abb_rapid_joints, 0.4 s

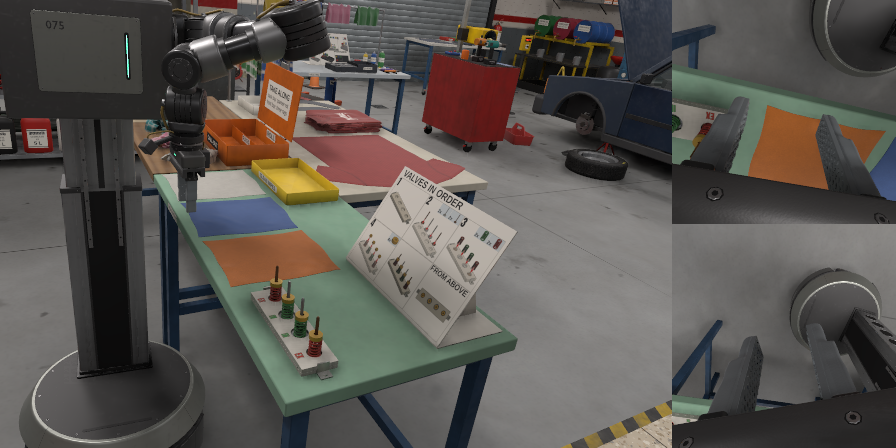R joints 140 41 -126 128 -68 28 -129, 419 -291 411, 0 0 -100, -87 -50 0, 36. L joints 104 24 -113 137 -69 -3 117, 367 175 232, 0 0 -100, -99 -12 0, 54. Torso joints 844. Base. Camera 1470 31 697, -83 38 -41, 37 92 11
T_ROB_R: MoveAbsJ [139.9,40.5,-125.7,127.6,-67.6,28.5,-129.1], vmax, fine, tool0;
T_ROB_R: g_MoveTo 35.9;
T_ROB_L: MoveAbsJ [103.9,23.6,-113.2,136.7,-68.9,-3.5,116.7], vmax, fine, tool0;
T_ROB_L: g_MoveTo 54.0;
Set_torso [844.2];
Set_base [0.0,0.0,0.0];

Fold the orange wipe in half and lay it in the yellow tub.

T_ROB_R: MoveAbsJ [139.9,40.2,-125.5,127.6,-67.5,28.5,-128.7], vmax, fine, tool0;
T_ROB_L: MoveAbsJ [103.9,24.0,-113.3,137.3,-68.9,-4.2,117.4], vmax, fine, tool0;
Set_base [-0.6,0.0,8.4];
